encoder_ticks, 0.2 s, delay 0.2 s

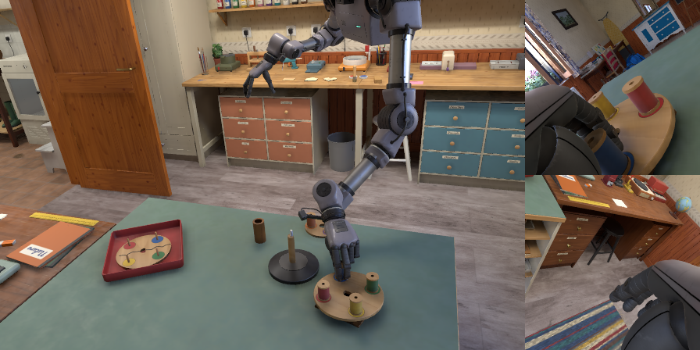R joints -33 53 139 18 -62 43, 350 -360 276, 0 0 -100, 100 0 0, 96, tips 15 -12 123, 26 105 124, 5 106 125, -16 106 122, -40 102 103. L joints 2 18 51 -51 -58 114, 370 588 36, 4 38 -92, -11 -92 -38, 31, tips 14 -24 124, 23 -70 125, 5 -70 125, -12 -41 58, -27 -38 54. Torso joints 631. Base. Camera 691 1377 763, -16 -88 -45, -97 22 -9
1669,2652,3624,2251,1345,2535,96,15,-12,123,26,105,124,5,106,125,-16,106,122,-40,102,103,2067,2250,2633,1468,1386,3344,31,14,-24,124,23,-70,125,5,-70,125,-12,-41,58,-27,-38,54,631,0,0,2048

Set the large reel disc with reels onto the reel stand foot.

1670,2650,3624,2251,1344,2533,96,15,-12,123,26,105,124,5,106,125,-16,106,122,-40,102,103,2031,2262,2749,1516,1329,3278,16,17,-42,120,22,-60,123,5,-62,122,-12,-42,56,-27,-39,52,631,0,0,2048
